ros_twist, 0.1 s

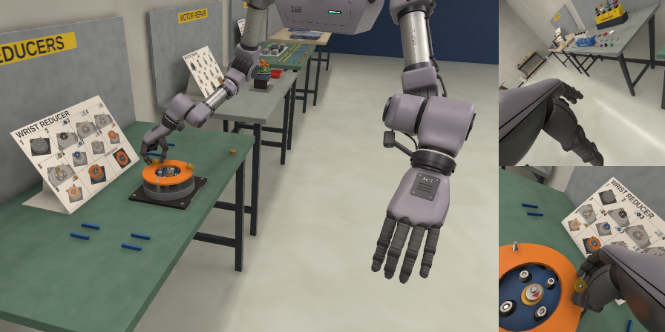R 339 -456 94, 0 0 -100, 74 -67 0, 26, tips 15 28 124, 23 73 125, 5 65 126, -11 40 66, -27 38 60. L 593 424 300, 0 0 -100, -100 0 0, 96, tips 15 12 123, 26 -105 124, 5 -106 125, -16 -106 122, -40 -102 103. Base. Camera 1125 490 692, -73 -50 -46, -57 82 3

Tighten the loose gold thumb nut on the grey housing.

right_twist: {linear: {x: 0.000, y: 0.000, z: 0.000}, angular: {x: 0.01, y: 0.00, z: -0.95}}
right_gripper: {position: 0.004}
right_thumb: {thumb_x: 0.019, thumb_y: 0.127, thumb_z: -0.065}
right_index: {index_x: -0.005, index_y: -0.070, index_z: -0.020}
right_middle: {middle_x: 0.000, middle_y: -0.063, middle_z: -0.033}
right_ring: {ring_x: 0.000, ring_y: 0.000, ring_z: 0.000}
right_little: {little_x: 0.000, little_y: 0.000, little_z: -0.010}
left_twist: {linear: {x: 0.000, y: 0.000, z: 0.000}, angular: {x: 0.00, y: 0.00, z: 0.00}}
left_gripper: {position: 0.096}
left_thumb: {thumb_x: 0.000, thumb_y: 0.000, thumb_z: 0.000}
left_index: {index_x: 0.000, index_y: 0.000, index_z: 0.000}
left_middle: {middle_x: 0.000, middle_y: 0.000, middle_z: 0.000}
left_ring: {ring_x: 0.000, ring_y: 0.000, ring_z: 0.000}
left_little: {little_x: 0.000, little_y: 0.000, little_z: 0.000}
cmd_vel: {linear: {x: 0.000, y: 0.000}, angular: {z: 0.00}}
